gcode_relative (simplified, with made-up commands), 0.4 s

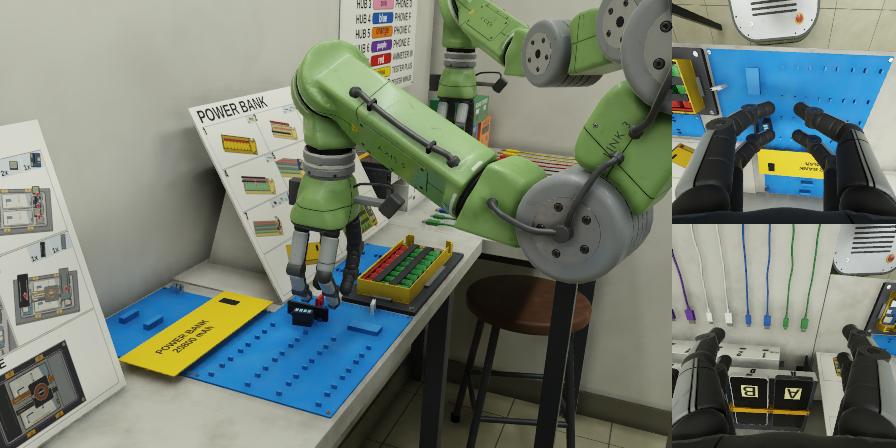R 327 -514 144, 0 0 -100, 0 100 0, 126, tips 18 -74 147, 18 74 147, -18 74 147, -18 -75 146. L 381 72 74, 2 -7 -100, 10 99 -6, 20, tips 19 18 146, 18 -18 147, -18 -18 147, -18 18 147. Base. Camera 127 829 420, 29 -90 -31, -95 -32 3

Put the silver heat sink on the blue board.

T1 G91 G1 X0.4 Y0.3 Z-0.1
T2 G91 G1 X87.4 Y1.2 Z-8.6 A-2.3 B-0.4 C-0.5 S20.2
